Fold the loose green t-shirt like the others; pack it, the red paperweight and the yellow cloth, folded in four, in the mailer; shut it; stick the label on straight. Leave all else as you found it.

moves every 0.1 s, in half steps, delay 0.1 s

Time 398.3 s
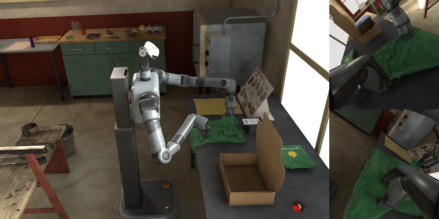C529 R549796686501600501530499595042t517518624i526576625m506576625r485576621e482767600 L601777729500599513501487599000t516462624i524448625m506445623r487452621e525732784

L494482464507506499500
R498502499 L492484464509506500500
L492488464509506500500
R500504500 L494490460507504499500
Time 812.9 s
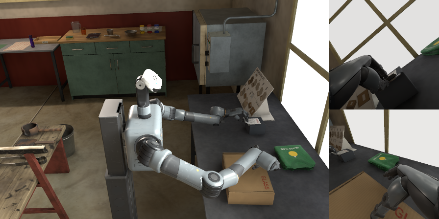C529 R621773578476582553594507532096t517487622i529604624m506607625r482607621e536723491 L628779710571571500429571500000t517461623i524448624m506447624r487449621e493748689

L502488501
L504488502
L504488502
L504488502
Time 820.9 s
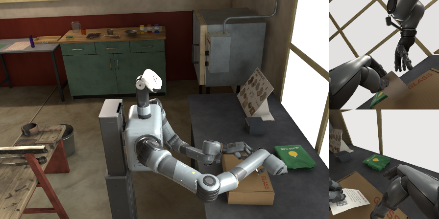C529 R622763557476582552594507532096t517487622i529604624m506607625r482607621e531718481 L600758575571571496429571504000t517460623i524448624m506447624r487453620e497774644

L495514502
L493514501
L491512500
L489510500
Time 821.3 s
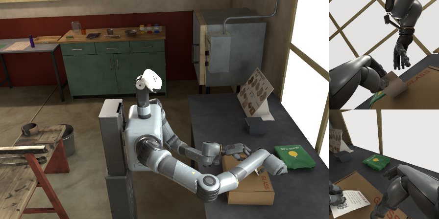C529 R622763557476582552594507532096t517487622i529604624m506607625r482607621e531718481 L599760576571571497429571504000t517460623i524448624m506447624r487453620e495774645

L488510501
L488512501
L488512501
L491512500
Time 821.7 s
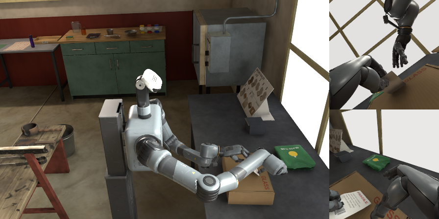C529 R622763557476582552594507532096t517487622i529604624m506607625r482607621e531718481 L596763576571571497429571504000t517460623i524448624m506447624r487453620e493775646

L493512501
L493512501t501489496i499509496
L491514500
L491514500
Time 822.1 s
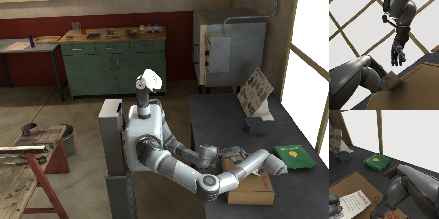C529 R622763557476582552594507532096t517487622i529604624m506607625r482607621e531718481 L595765576571571497429571504000t517460622i524448624m506447624r487453620e491775646

L493512501
L493510501
L496508500
hold
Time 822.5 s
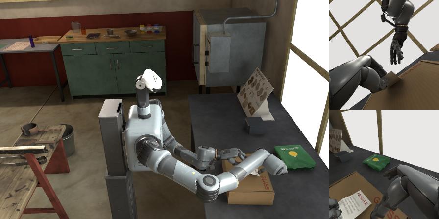C529 R622763557476582552594507532096t517487622i529604624m506607625r482607621e531718481 L593768576571571497429571504000t517460622i524448624m506447624r487453620e489776647

hold
hold
R500504504 L497502501
R501508513
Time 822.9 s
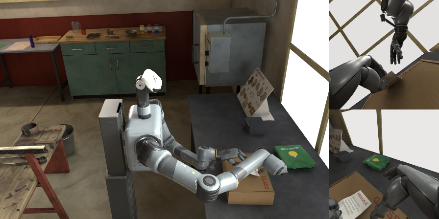C529 R622763558476582552594507532096t517487622i529604624m506607625r482607621e531718481 L593768576571571497429571504000t517460622i524448624m506447624r487453620e489776647

R501512522 L496504500
R501514527 L496506500
R502516529 L495508502498498499500
R503516528502502501500 L495508502
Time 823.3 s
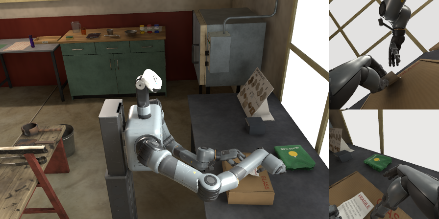C529 R622766562476582552594507532096t517487622i529604624m506607624r482607621e532719483 L592769576571571497429571504000t517460622i524448624m506447624r487453620e488776647

R502518529 L495506502
R502518529500500500500 L495506502
R502516529 L496506500
R503516528 L496508500
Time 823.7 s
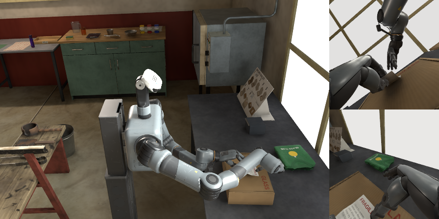C529 R623769569476581553594507532096t517487622i529604624m506607625r482607621e534721487 L591771577571571497430571503000t517460622i524448624m506447624r487453620e487776648

R502518529 L494508499
R502518529e509502519 L494508499
R502518529 L496506500
R501516527 L496506500
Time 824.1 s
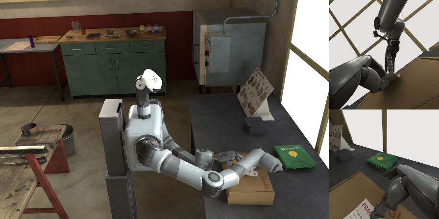C529 R624774576476582553594507532096t517487622i529604624m506607624r482607621e536723493 L590773577571571497430571503000t517460622i524448624m506447624r487453620e486776648

R501516522 L496506500
R502510516 L497504501
R500504509 L497502501
hold
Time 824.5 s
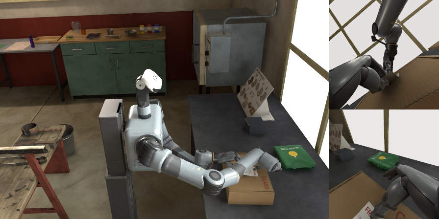C529 R624776579476582553594507532096t517487622i529604624m506607625r482607621e537724495 L590773577571570497430571503000t517460622i524448624m506447624r487453620e485776648

hold
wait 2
R498502499
R498504499
R500504500
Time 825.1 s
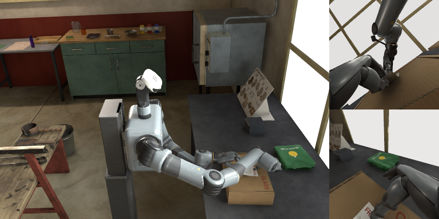C529 R624776579476582553594507532096t517487622i529604624m506607625r482607621e537724495 L589774577571571497430571503000t517460622i524448624m506447624r487453620e485776649

R500504500
R500504500
R499506502
R499504502
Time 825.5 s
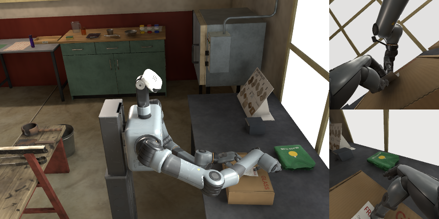C529 R624777579476582553594507532096t517487622i529604624m506607625r482607621e537725496 L589774577571571497430571503000t517460622i524448624m506447624r487453620e485776649

R499504502
R500504500
R498506499
R498506499
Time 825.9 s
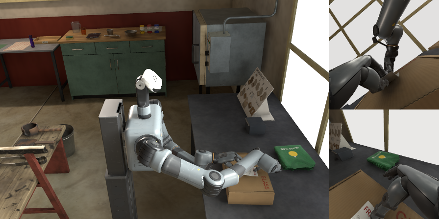C529 R624779579476582553594507532096t517487622i529604624m506607625r482607621e537725496 L589774577571571497430571503000t517460622i524448624m506447624r487453620e485776649

hold
R500506500
R500508500t499501500
R500500500 Lt503489497i499509497m500505498
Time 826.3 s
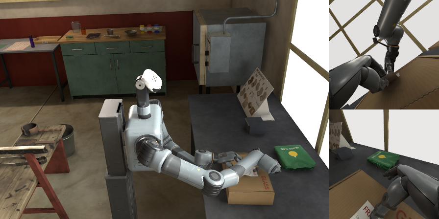C529 R624779579476582553594507532096t518486621i529604624m506607625r482607621e537726496 L589774577571570497430571503000t517460622i524448624m506447624r487453620e485776649

Rt498502501
hold
hold
Rt499502500
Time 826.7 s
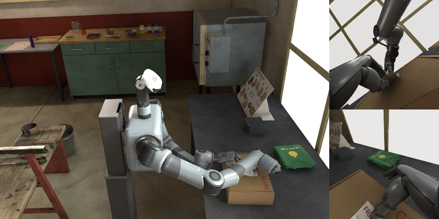C529 R624779579476582552594508532096t517486622i529604624m506607625r482607621e537725496 L589774577571571497430571503000t517460623i524448625m506447624r487453620e485776649

hold
hold
R500502500t498502501
R500504500
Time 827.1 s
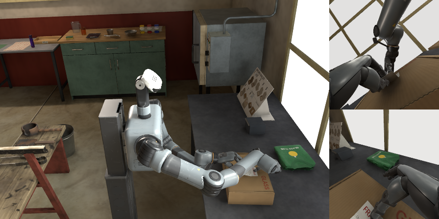C529 R624779579476582552594507532096t517487621i529604624m506607625r482607621e537725496 L589773577571571497430571503000t517460623i524448625m506447624r487453620e485776649

hold
R500506500
hold
hold
hold
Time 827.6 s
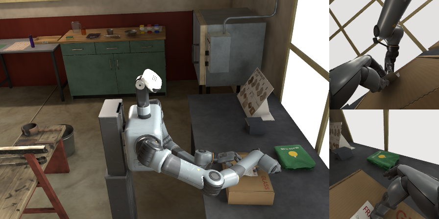C529 R624779579475582552594508532096t518487622i529604624m506607625r482607621e537725496 L589773577571570497430571503000t517460623i524448625m506447624r487453620e485776649

R500506500501500498500t497502500
hold
hold
hold
Rt497503501
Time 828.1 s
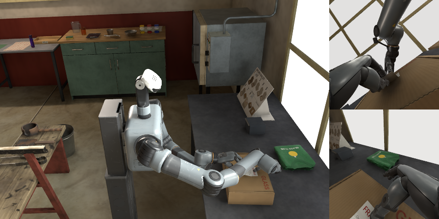C529 R624779579475581553594508532096t517486621i529604624m506607625r482607621e537726496 L589773577571570497430571503000t517460623i524448625m506447624r487453620e485776649

hold
Rt497504501
Lt501491497i499507497m500504498
Lt501497499i500503499m500501499
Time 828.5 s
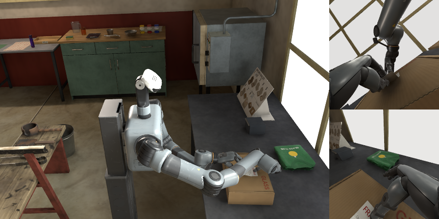C529 R624779579475581553594508532096t517486622i529604624m506607625r482607621e537726496 L589773577571570497430571503000t517460623i524448625m506447624r487453620e485776649

L503500499t500501500i500499500m500499500
Rt496504501 L503500499502502501500t500501500i500499500m500499500r500498500
Lt500502500i500498500m500498500r500497500
L500498500t500502500i500497500m500497500r500497500
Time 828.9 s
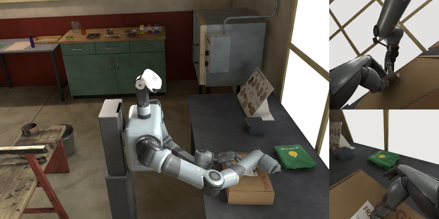C529 R624779579475581552594508532096t517487622i529604624m506607625r482607621e537725496 L589773577571571497429571503000t517462623i524447625m506446624r487453620e485776649

Lt500506500i501494500m500494500r499494500
L502500501t500513500i501488500m500489500r499484501
Lt501514500
L497500501t500511500
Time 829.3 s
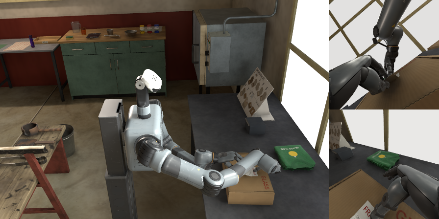C529 R624779579475581553594508532096t517487622i529604624m506607624r482607621e537725496 L589773577571571497429571504011t517468623i525441625m506440624r487444620e485776649

L489500500t500508499r500496500
Rt496505501 L480498500t500502500
L479500502t500496500
Rt497505501 L479500504t500494501
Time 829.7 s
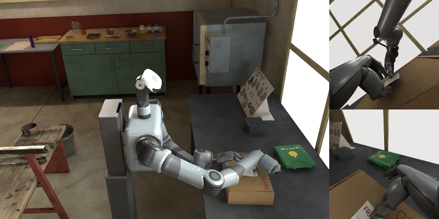C529 R624779579475581553594508532096t517487622i529604624m506607625r482607621e537725496 L587773577571571497429571504028t517478623i525434625m506434624r486434621e483777650

L477500503
Rt497506501 L475498502
L473494501
L475492502
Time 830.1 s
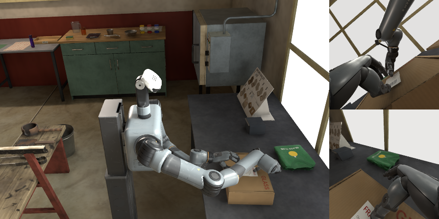C529 R624779579475581552594508532096t517487621i529604624m506607625r482607621e537725496 L581772577571571497430571504023t517473624i525434625m506434624r486434621e479777651

Rt497507502 L477490503
L481492503
Rt497508502 L484494502
L491496500
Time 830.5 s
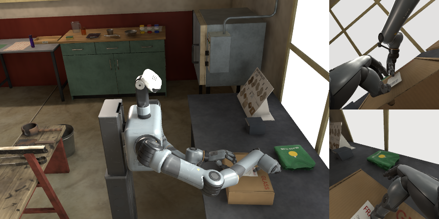C529 R624779579475581552594508532096t517487622i529604624m506607625r482607621e537725496 L576770578571571497429571504022t517473624i525434625m506434624r486434621e476777652

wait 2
Rt497507501
hold
Rt497506500
Rt497505500 L503502499
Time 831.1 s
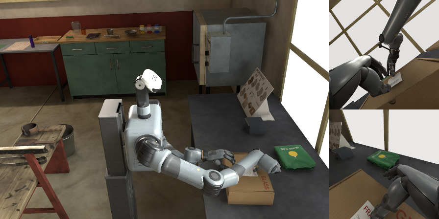C529 R623779579475581552594508532096t517487622i529604624m506607625r482607621e537725496 L575770578571571497429571504022t517473624i525434625m506434624r486434621e475777652

hold
Rt497505501 L504502500
hold
hold
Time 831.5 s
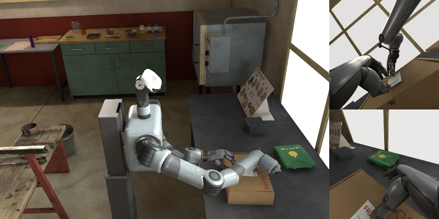C529 R623779579475581552594508532096t517487621i529604624m506607625r482607621e537725496 L575770577571571497429571504022t517473624i525434625m506434624r486434621e475777652

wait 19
Rt496505501
hold
hold
hold
hold
Rt496505500
hold
hold
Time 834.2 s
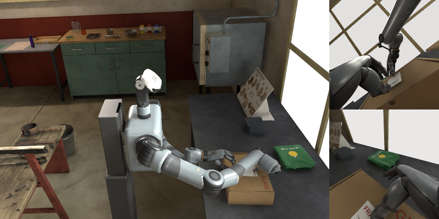C529 R623779579475581552594508532096t517488621i529604624m506607625r482607621e537725496 L575770577571571497429571504022t517473624i525434625m506434624r486434621e475777652

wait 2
L501502503
R503502503502500496500 L500502511497502501500
R503498503501500494500 L499500522497506501500
R497492501501504487500 L495498535500512500500e492484553
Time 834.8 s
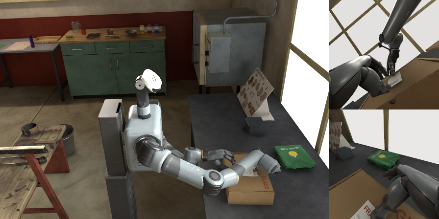C529 R623779579475581552594508532096t517489621i529604624m506607625r482607621e537725496 L575770578571571496429571504022t517473624i525434625m506434624r486434621e475777653

R488490497503508484500 L492496547500516500500e486474570
R480492496503510484500t499502500 L490496552500518500500e477466577
R479496497503510484500 L488496556500518500500e471458579
R487504499t501500500 L487496558500518500500
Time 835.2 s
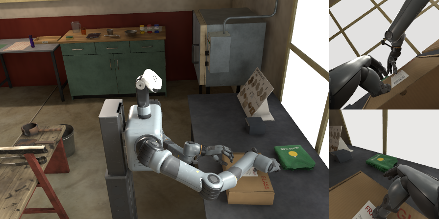C529 R622777579485583554596499528096t514492621i529604624m506607624r482607621e534725490 L574770587570571488430571511022t517473624i525434625m506434624r486434621e471772666

R496514500502502496500t502499500 L490496557500518500500
R499518502 L492496547500516500500
R497520503 L494498539500514500500
Rt499500500 L497498527500510500500
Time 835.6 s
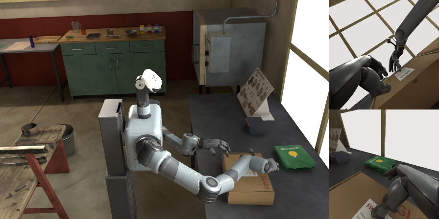C529 R621777578490583555597495525096t518492621i529604624m506607625r482607621e532726488 L571768598568571479432571521022t517473624i525434625m506434624r486434621e465762681

L498500519500506500500
R499518502 L500500511
hold
R498516504t497500500
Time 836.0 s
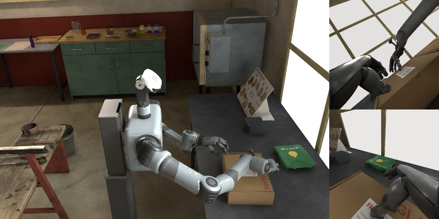C529 R621777578489583555597496525096t520492621i529604624m506607625r482607621e532726488 L570768602566571475434571524022t517473624i525434625m506434624r486434621e462757685

Rt496500500
hold
Rt495501500
L504502502
L503502503
Rt495501500
hold
